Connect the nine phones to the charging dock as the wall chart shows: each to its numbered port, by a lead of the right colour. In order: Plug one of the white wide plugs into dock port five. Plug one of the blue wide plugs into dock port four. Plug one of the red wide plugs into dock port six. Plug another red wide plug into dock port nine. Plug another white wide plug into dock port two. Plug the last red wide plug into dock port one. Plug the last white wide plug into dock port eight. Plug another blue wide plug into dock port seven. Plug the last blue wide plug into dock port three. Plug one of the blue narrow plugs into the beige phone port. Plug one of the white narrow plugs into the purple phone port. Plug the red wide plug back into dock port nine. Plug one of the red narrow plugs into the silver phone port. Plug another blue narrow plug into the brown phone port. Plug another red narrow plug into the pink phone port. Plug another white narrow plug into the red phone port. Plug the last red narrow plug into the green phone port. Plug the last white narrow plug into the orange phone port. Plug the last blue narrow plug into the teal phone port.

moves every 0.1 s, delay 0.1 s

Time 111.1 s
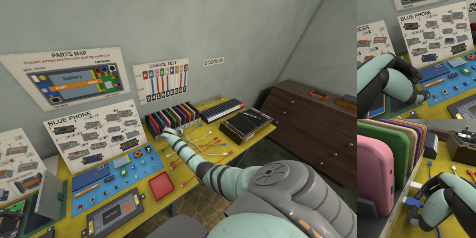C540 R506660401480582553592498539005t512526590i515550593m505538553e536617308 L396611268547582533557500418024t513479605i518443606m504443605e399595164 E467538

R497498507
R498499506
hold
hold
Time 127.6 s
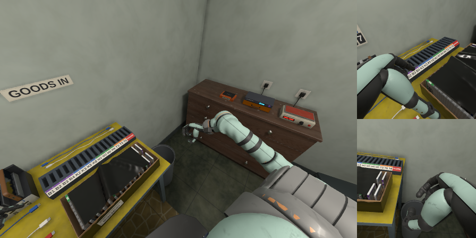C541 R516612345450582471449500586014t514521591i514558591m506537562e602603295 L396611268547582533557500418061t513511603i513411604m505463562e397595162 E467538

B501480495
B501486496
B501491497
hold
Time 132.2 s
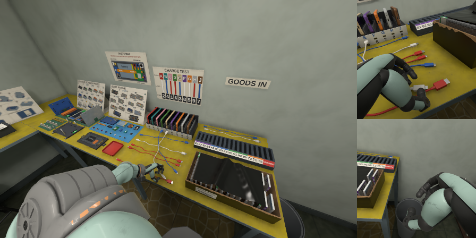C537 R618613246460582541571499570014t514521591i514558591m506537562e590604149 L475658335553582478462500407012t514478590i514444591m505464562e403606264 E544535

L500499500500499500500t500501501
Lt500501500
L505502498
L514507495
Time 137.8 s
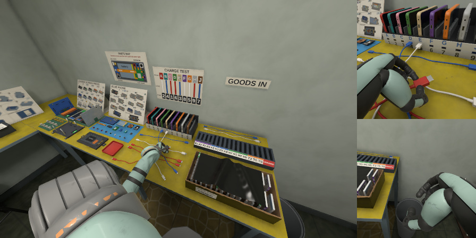C537 R618613246460582541572499570014t514521591i514558591m506537562e590604149 L480657380554579530549501413005t514474591i515450592m505462553e439629278 E544535

L499502533502481500500e523502527
L500503533502482500500e529501526
L502504532501482500500e528499528
L503503531501482500500e528496530
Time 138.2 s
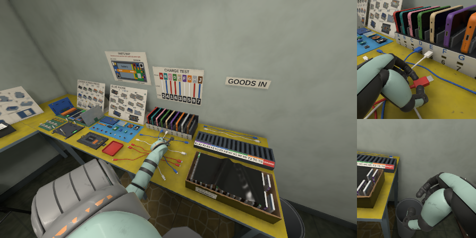C537 R618613246460582541572500570014t514521591i514558591m506537562e590604149 L479659397543577547573501432005t515474591i515450592m505462553e453630292 E544535

L504504530501484500500e529494529
L505505527501487500500
L505504521
L504503514
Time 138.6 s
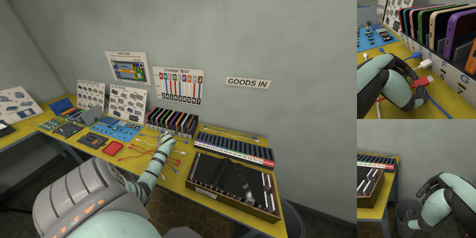C537 R618613246460582541572500570014t514521591i514558591m506537562e590604148 L481661410532577556586502449005t515474591i515450592m505462553e463627304 E544535

L502501507500499500500t502483491i504516490m500500499
Lt501488494i503512493
Lt501491496i502509495
Lt500492496
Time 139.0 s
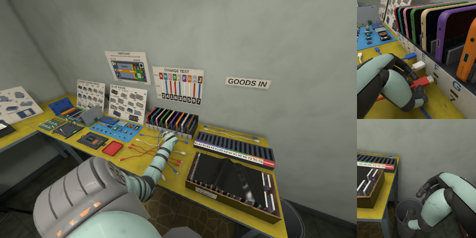C537 R618613246460582541572500570014t514521591i514558591m506537562e590604148 L482662412531577556586502450005t515474591i516450592m505462553e464626306 E544535

Lt501492496i497508495
hold
L499498499
hold
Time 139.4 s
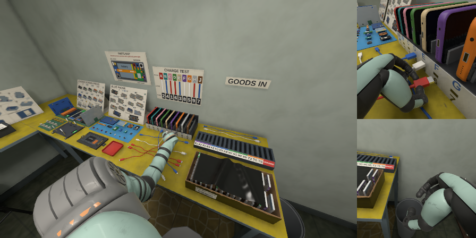C537 R618613246460582541571500570014t514521591i514558591m506537562e590604148 L482662412531577556586502450005t514474590i516450592m505462552e464626306 E544535

hold
L499499499
hold
hold
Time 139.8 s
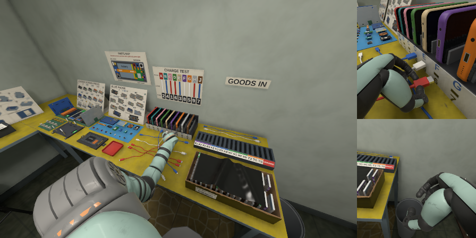C537 R618613246460582541571500570014t514521591i514558591m506537562e590604148 L482662412531577556586502450005t514474590i515450592m505462552e464626305 E544535

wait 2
L500499504503498499500
L500499508506496497500
L500499505
L500499501
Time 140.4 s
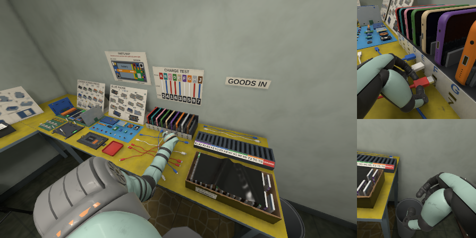C537 R618613246460582541571500570014t514521591i514558591m506537562e590604148 L482662414531574560588502452005t514474590i515450592m505462552e465626306 E544535

L500499501t501490496i502510495
L500499503t501491496i502509495
L500500503t501490496i502510495
L500502502t501488495i501511494
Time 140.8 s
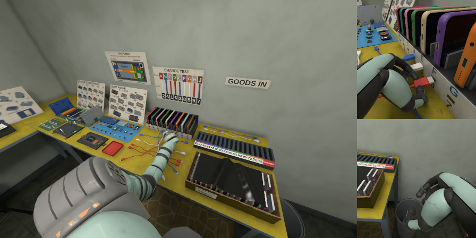C537 R618613246460582541571500570014t514521591i514558591m506537562e590604149 L482662415531573561588502453005t514474590i516450592m505462552e465626307 E544535

L498502503t501486493i501512492
L496501503t502484492i502514491
L496500503499499500500t502482491i503515490
L497499505498498501500t503480489i502516488
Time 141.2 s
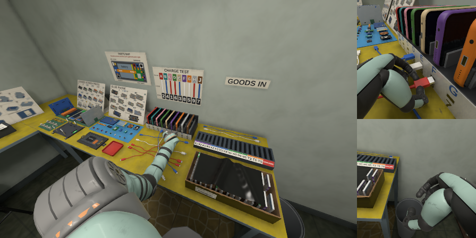C537 R618613246460582542572499570014t514521591i514558591m506537562e590604149 L482662416530573561588502453006t514475591i516451592m505462552e466625309 E544535

L498498503495494502500
L500497502493489503500t503480489i503516489
L501497502492489503500
L502497501492491503500
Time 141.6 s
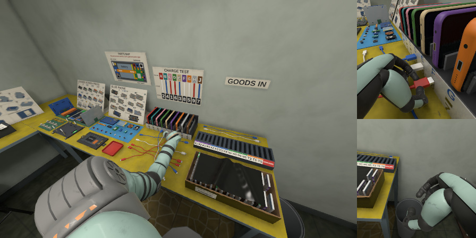C537 R618613246460582541571500570014t514521591i514558591m506537562e590604149 L482662416522577560593502462006t513475591i516451592m505462552e471624310 E544535

L502497501496496502500
L500498501501501500500
hold
hold
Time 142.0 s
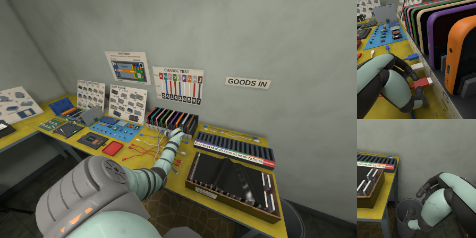C537 R618613246460582541571500570014t514521591i514558591m506537562e590604149 L483662416517581557595503468005t513474591i515451592m505462552e475622312 E544535

L500499501500501500500
hold
hold
Lt505478486i504519485
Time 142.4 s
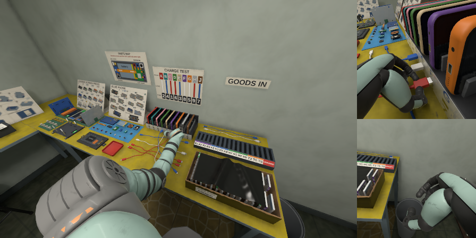C537 R618613246460582541571500570014t514521591i514558591m506537562e590604149 L483662416518581557594503467005t513474591i515451592m505462552e475622312 E544535

L501498501500499500500t506474482i506522481
L501498502500497500500t506473482i506523480
L501497504500494500500t506472481i506524479
L502497505500492500500
L502497506500492500500
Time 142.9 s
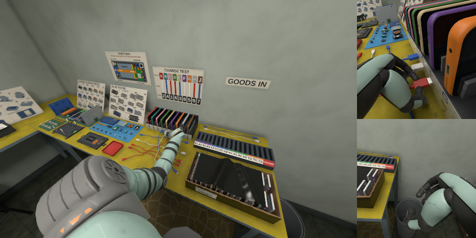C537 R618613246460582542572499570014t514521591i514558591m506537562e590604149 L483661416514581558596503473005t512474591i515450593m505462552e478620315 E544535

L502498507
L501499507
hold
hold
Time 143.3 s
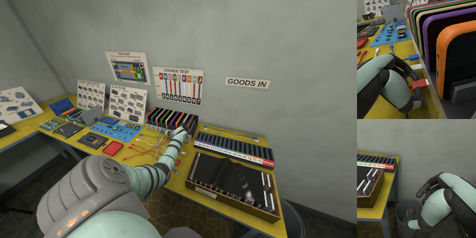C537 R618613246460582542572499570014t514521591i514558591m506537562e590604149 L483661418511581558597503478005t510474591i515450593m505462552e479618317 E544535

hold
hold
hold
L499500503501499499500
L500500505503498498500
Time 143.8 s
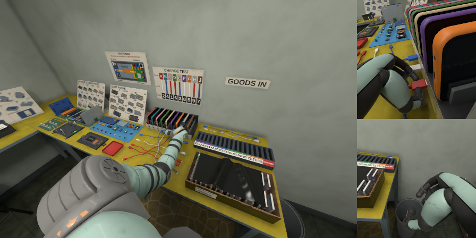C537 R618613246460582542572500570014t514521591i514558591m506537562e590604149 L484661418511581558597503478005t510474591i515450593m505462552e480618317 E544535

L500500506503498498500
L500500506503499499500
L500500507t510472481
hold
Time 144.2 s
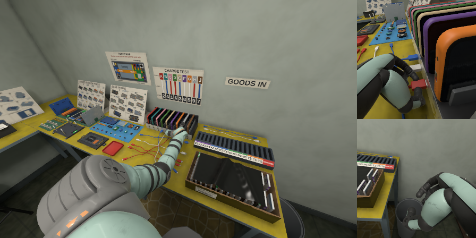C537 R618613246460582542572499570014t514521591i514558591m506537562e590604150 L484661419511578562598502480005t510474591i515450593m505462552e480618317 E544535

Lt508473481
hold
hold
L500500505500498500500
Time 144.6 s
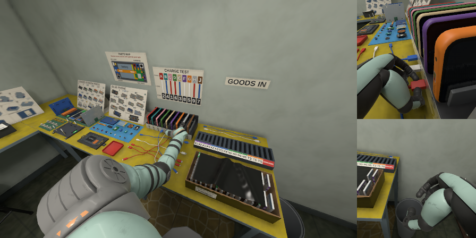C537 R618613246460582542571499570014t514521591i514558591m506537562e590604150 L484661419512578562598502480005t509473590i515450593m505462552e480618318 E544535

L500500505
L500500506500498500500
hold
hold
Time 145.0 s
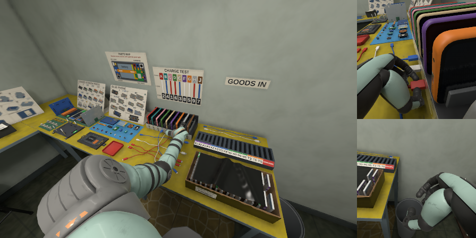C537 R618613246460582542572499570014t514521591i514558591m506537562e590604150 L484661419510578562598502482004t508473590i515450593m505462552e481617318 E544535

hold
L499499503t505485493i503515491
L499499500t501500500i500501500
L499499500t500501500i500499500
L499497499t500502500i500498500
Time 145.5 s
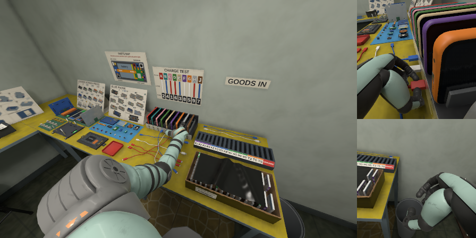C537 R618613246460582541571500570014t514521591i514558591m506537562e590604149 L484661418510578562598502482005t508473590i515450593m505462552e481618317 E544535

L498489492t500503500i500498500
L497480484500501500500t500503500i500497500e496512481
L496479480500506500500t502506500i499493499m500501504
L496482480500512500500t504503500m500501505
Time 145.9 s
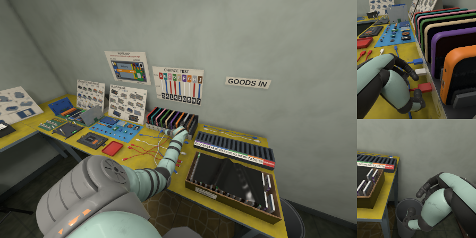C537 R618613246460582541571500570014t514521591i514558591m506537562e590604148 L483654413512578562598502479011t508478590i515446593m505463553e478623309 E544535

L497486481500516500500t504502500i499496499m500500505e473515478
L498489483499518500500t504500500i500499499m500500505e461512484
L498493483499519501500m500500505e457508486
L498496482499519500500m500500504e461506485
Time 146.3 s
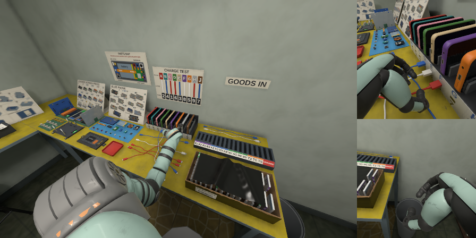C537 R618613246460582541571500570014t514521591i514558591m506537562e590604149 L483650405527578556589502454014t513480590i514442592m505463560e464628301 E544535

L499497481499519500500e469505483
L499497481499519500500m500500501e473504483
L499497482499519500500m500500501e470501486
L499498482499519500500e466497489
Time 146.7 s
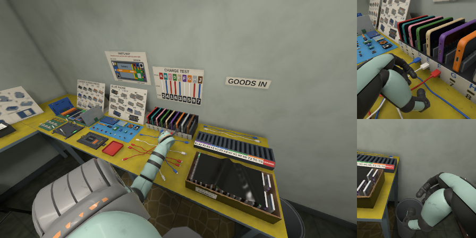C537 R618613246460582541571500570014t514521591i514558591m506537562e590604149 L484649397539579547575502434014t514480590i514442591m505463562e455630295 E544535

L498498482499519500500
L498498483499519500500
L499499482499519500500
L499500482499518500500
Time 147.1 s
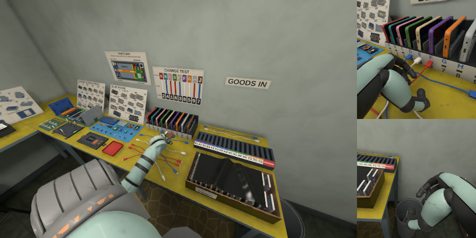C537 R618613246460582541571500570014t514521591i514558591m506537562e590604149 L484649388551580531550502413014t514479590i514442591m505463562e436627290 E544535

L499500482499518500500
L499500483500519500500e462481502
L499501483500519500500
L499501483499519500500
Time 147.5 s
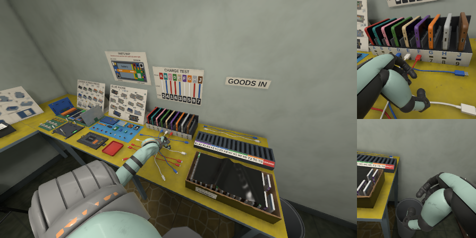C537 R618613246460582541571500570014t514521591i514558591m506537562e590604149 L484649380557581516524502403014t514479590i514442591m505463562e421619290 E544535

L499501483499519500500
L500503483499519500500
L501505484499518501500
L502506485499518501500
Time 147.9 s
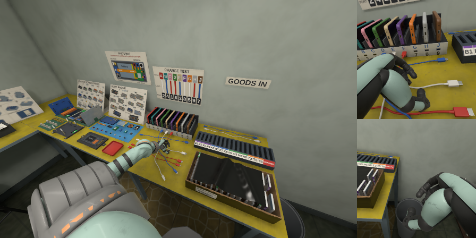C537 R618613246460582541571499570014t514521591i514558591m506537562e591604149 L485651371558581498496501400014t514480590i514442591m505463562e410608294 E544535

L504508487499519500500
L506511489500519500500
L507512492500517501500
L507512495500513501500
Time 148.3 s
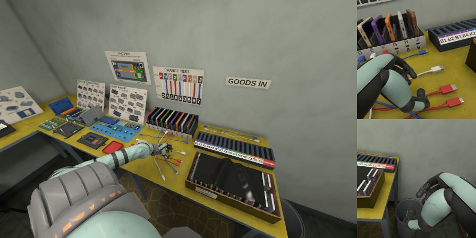C537 R618613246460582541571499570014t514521591i514558591m506537562e591604149 L488656366555582483469500405014t514480590i514442591m505463562e405597304 E544535

L505507499500507500500
hold
hold
L499498499
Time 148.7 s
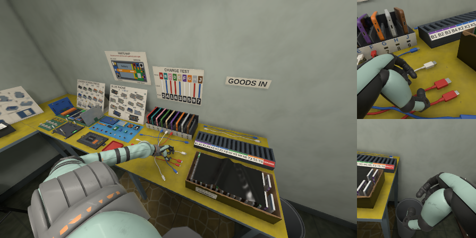C537 R618613246460582541571500570014t514521591i514558591m506537562e590604148 L489658365554582479463500407014t514480590i514442591m505463562e406595308 E544535

hold
hold
L503500491498501501500t500506500i499494500
L507500481497502502500t499511501i498489500
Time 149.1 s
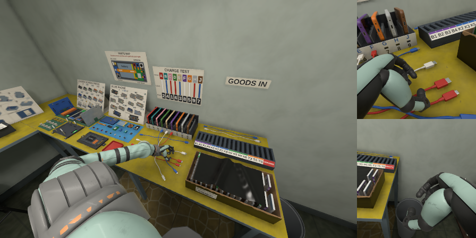C537 R618613246460582541571500570014t514521591i514558591m506537562e591604149 L489658365553582479463500407015t514480590i514442591m505463562e406594308 E544535

L509501474496502502500t499515506i498484506
L510501471496502502500t499513507i499488507
L509503474496502501500t500508506i500491506
L507506481497502501500t500504503
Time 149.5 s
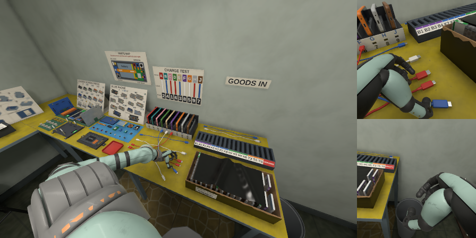C537 R618613246460582541571500570014t514521591i514558591m506537562e591604149 L493659354550582473461494408038t513495596i512426598m505463562e405598304 E544535

L504508489t500502502
L502507497i500500501
L502504503
L503500507
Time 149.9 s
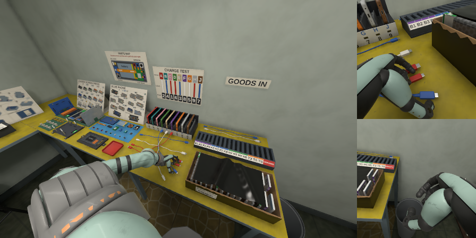C537 R618613246460582541571500570014t514521591i514558591m506537562e591604149 L494663350549582470459492409042t513498599i513423599m505463562e406600302 E544535

L503499508
L504499508
L504498509
L503498509
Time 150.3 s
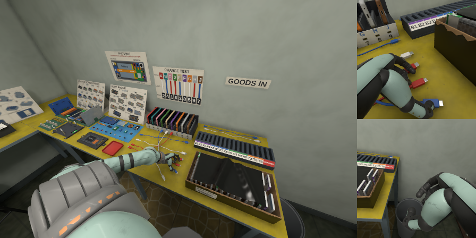C537 R618613246460582541572500570014t514521591i514558591m506537562e591604149 L496663353549582470459491409042t513498599i513424600m505463562e408601305 E544535

L503499508
L503498508
L502495505
L501492501
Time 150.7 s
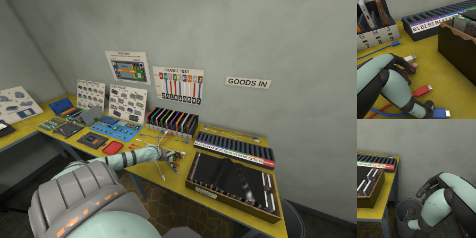C537 R618613246460582541572500570014t514521591i514558591m506537562e591604148 L498663357549582470459491409042t513498599i513424600m505463562e410600308 E544535

L500493500
hold
hold
L500499499
L500498499500499500500t500498497i500502497
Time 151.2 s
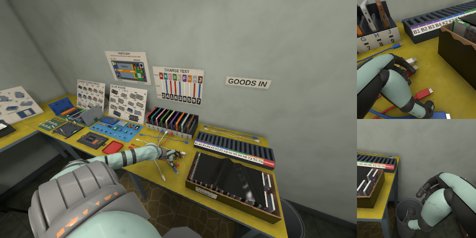C537 R618613246460582541571500570014t514521591i514558591m506537562e591604149 L498661357549582470459491409042t513498599i513424600m505463562e410600309 E544535

L498492502501495499500t500493492i500508492
L495487505502489499500t501488492i501511492
L492490510502486499500t501489494i501511495
L489496514503485499500t501490497i501509498
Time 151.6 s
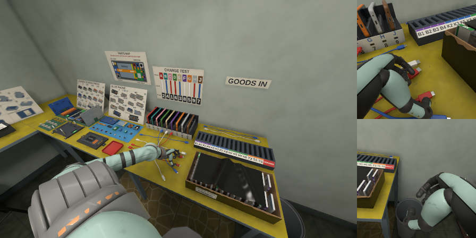C537 R618613246460582541571500570014t514521591i514558591m506537562e590604148 L497659359552582476467493406032t513491593i513431593m505463562e409602305 E544535

L488498516504485499500t500495499
L488499516503486499500i501505500
L490500514503488500500
L492499511502490500500i500502500
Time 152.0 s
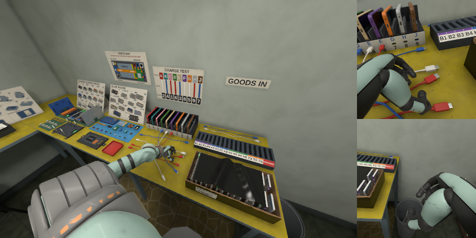C537 R618613246460582541571500570014t514521591i514558591m506537562e591604149 L491658367557582492490498401018t513482590i514441592m505463562e412611295 E544535

L495498506501494500500t501498500
L499499501501498500500t501497500
L500499500t501497499i501505498m500500499
Lt500499500i500501500m499500500
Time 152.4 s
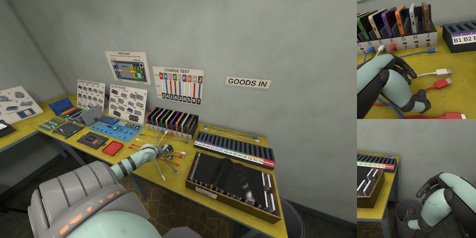C537 R618613246460582541571500570014t514521591i514558591m506537562e591604149 L490658369557582498497499400016t514481590i514442592m505463562e414612293 E544535

L501499500t500497499i501503499m500500499
L510503499500502500500t500500501i500498501m500500501
L519507499500504500500
L522510499501505500500i499498501
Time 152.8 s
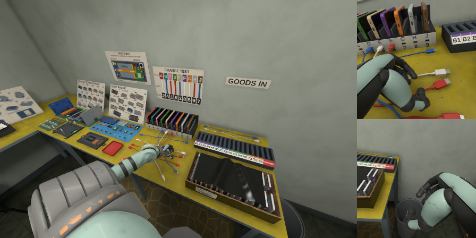C537 R618613246460582541572499570014t514521591i514558591m506537562e591604149 L493659369557582497495500400012t514478590i515444591m505463562e417614295 E544535

L519512499501504500500
L512511499500503500500
L506509499
L501505497500502500500
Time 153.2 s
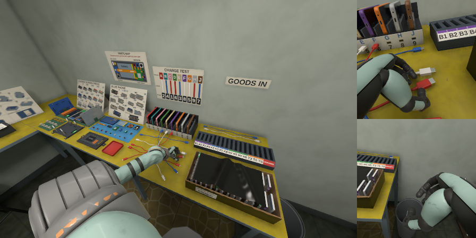C537 R618613246460582541572500570014t514521591i514558591m506537562e590604148 L500665369557582494490500401014t514479591i514443592m505463563e421616297 E544535

L499500496500503500500
L499499496500504500500
L499499496500503500500
L499500498500502500500
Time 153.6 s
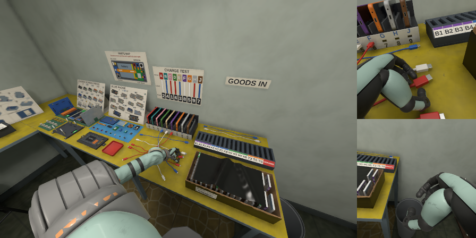C537 R618613246460582541571500570014t514521591i514558591m506537562e591604149 L500666368557582492486500401014t514479591i514442592m505463563e419615298 E544535

L500502500
L500502501
L500502501
hold
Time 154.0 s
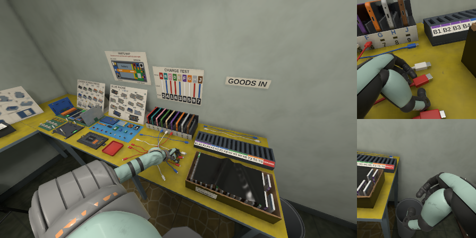C537 R618613246460582541571500570014t514521591i514558591m506537562e590604149 L500667367557582491484500401014t514479591i514443592m505463563e419614299 E544535

Lt499500500i500499500
hold
hold
hold
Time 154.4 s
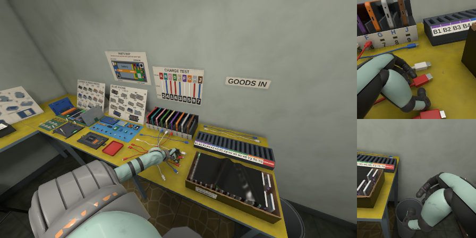C537 R618613246460582542572499570014t514521591i514558591m506537562e590604149 L500667368557582491484500401014t515479590i514443591m505463563e419614299 E544535

Lt499495500i500504501
hold
Lt500495500
Li501505500
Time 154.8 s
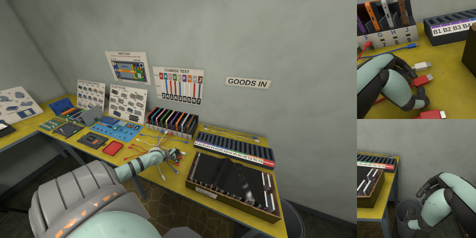C537 R618613246460582541571499570014t514521591i514558591m506537562e590604149 L500667368557582491484500401009t515476590i515445592m505463563e419614299 E544535

Li501505500
Lt500498500
Lt499500499i500503499m500500499
Lt500492496i501509495m500500498
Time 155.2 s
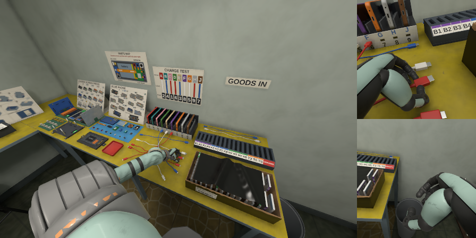C537 R618613246460582541571499570014t514521591i514558591m506537562e591604149 L500667368557582491484500401006t515474590i515448592m505463563e419614299 E544535

Lt501485492i503515491m500500497
Lt501483491i503516490m500500497
L499498499m500500497
L499495499m500500497
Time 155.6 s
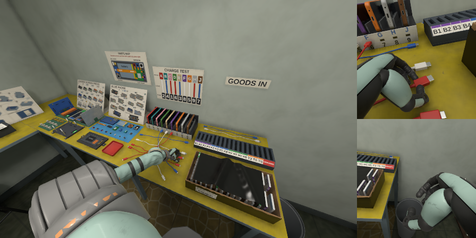C537 R618613246460582541571500570014t514521591i514558591m506537562e590604149 L500667368557582491484500401005t515474590i515449591m505463560e419615299 E544535

L498489501t501485492i502515491
L497484501t501489495i502512494m500500497
L495482501t500493497i500508496
L493481502m500500498
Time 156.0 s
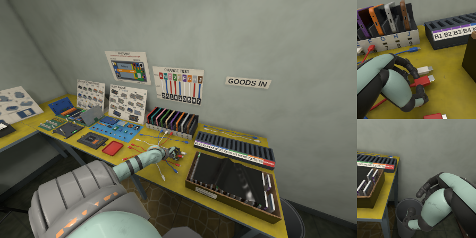C537 R618613246460582541571500570014t514521591i514558591m506537562e590604148 L499662368557582491484500401004t515473590i519450592m505463556e418613299 E544535

L493485502t501493497m500500498
Lm500500498
hold
L500498500
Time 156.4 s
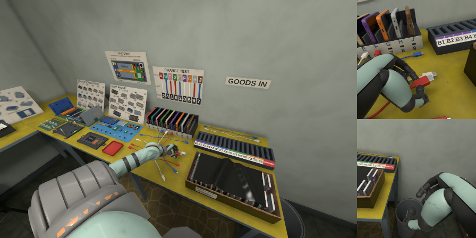C537 R618613246460582541571500570014t514521591i514558591m506537562e591604149 L497658369557582491484500401005t515474590i515450592m505463554e415610300 E544535

L500498500m500499499
hold
hold
hold
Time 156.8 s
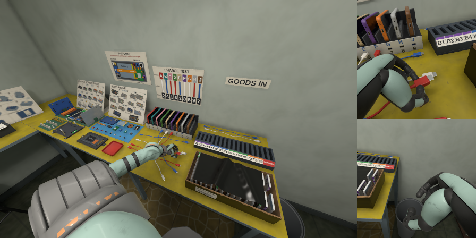C537 R618613246460582541571500570014t514521591i514558591m506537562e590604149 L497658369557582491484500401006t515474590i515450592m505462553e415610300 E544535

hold
hold
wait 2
L503490499500500497500
L506482499499500494500
